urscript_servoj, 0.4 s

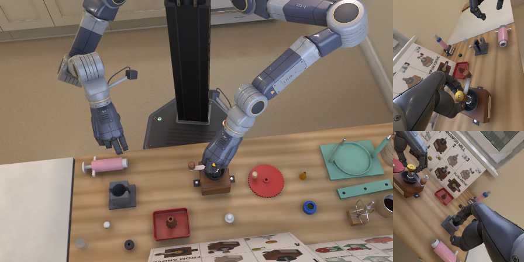R joints 38 44 -51 111 38 -96 11, 485 -140 995, 0 0 -100, 91 41 0, 33, tips 15 23 124, 24 70 125, 7 70 125, -10 40 66, -21 39 60. L joints 49 101 -113 102 81 -31 23, 502 141 942, 0 1 -100, -79 62 1, 20, tips 14 -31 124, 24 -65 125, 6 -65 125, -10 -43 56, -22 -42 51. Torso joints 595. Base. Camera 995 147 1929, -51 -6 -85, -9 100 -2
servoj([0.6665, 0.7749, -0.8893, 1.9454, 0.6645, -1.6767, 0.1965]) # right
rq_move(168) # right
set_thumb([0.015, 0.023, 0.124]) # right
set_index([0.024, 0.070, 0.125]) # right
set_middle([0.007, 0.070, 0.125]) # right
set_ring([-0.010, 0.040, 0.066]) # right
set_little([-0.021, 0.039, 0.060]) # right
servoj([0.8480, 1.7541, -1.9701, 1.7850, 1.4164, -0.5346, 0.3934]) # left
rq_move(203) # left
set_thumb([0.014, -0.031, 0.124]) # left
set_index([0.024, -0.065, 0.125]) # left
set_middle([0.006, -0.065, 0.125]) # left
set_ring([-0.010, -0.043, 0.056]) # left
set_little([-0.022, -0.042, 0.051]) # left
set_torso([0.595])
set_base([0.000, 0.000, 0.0000])

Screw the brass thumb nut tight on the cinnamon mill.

servoj([0.6658, 0.7775, -0.8877, 1.9441, 0.6665, -1.6777, 0.1965]) # right
rq_move(169) # right
set_index([0.024, 0.071, 0.125]) # right
servoj([0.8820, 1.5572, -1.7833, 1.5906, 1.8882, -0.7860, -0.5702]) # left
rq_move(242) # left
set_thumb([0.015, -0.046, 0.119]) # left
set_index([0.023, -0.058, 0.123]) # left
set_middle([0.006, -0.058, 0.122]) # left
set_ring([-0.010, -0.042, 0.056]) # left
